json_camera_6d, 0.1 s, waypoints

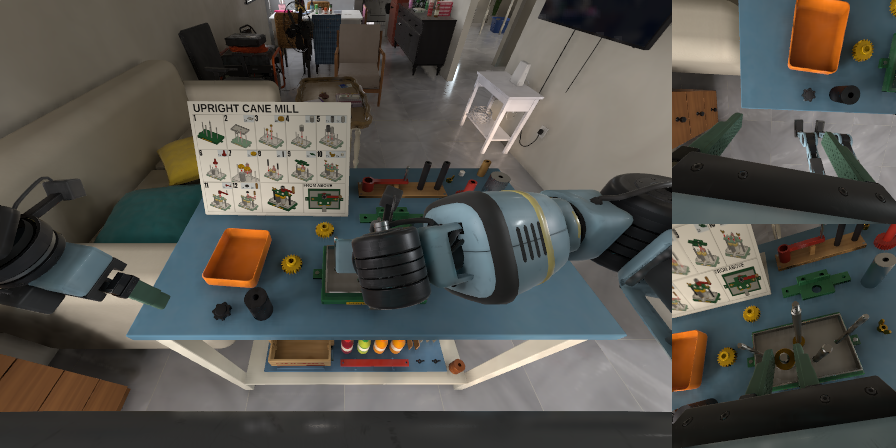R 56 50 455, 0 4 100, 100 1 0, 26. L -311 100 348, 2 54 84, 98 14 -11, 110. Base. Head 0 48. Camera 511, 0 -67 -74
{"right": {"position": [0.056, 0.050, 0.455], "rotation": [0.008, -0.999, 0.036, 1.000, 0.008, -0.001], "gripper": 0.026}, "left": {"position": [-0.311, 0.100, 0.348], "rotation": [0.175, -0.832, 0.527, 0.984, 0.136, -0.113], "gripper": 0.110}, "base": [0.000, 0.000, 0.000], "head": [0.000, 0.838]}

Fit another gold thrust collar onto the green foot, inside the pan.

{"right": {"position": [0.056, 0.058, 0.464], "rotation": [0.005, -0.999, 0.036, 1.000, 0.005, 0.007], "gripper": 0.000}, "left": {"position": [-0.310, 0.101, 0.348], "rotation": [0.176, -0.831, 0.527, 0.984, 0.136, -0.113], "gripper": 0.110}, "base": [0.000, 0.000, 0.000], "head": [0.000, 0.829]}
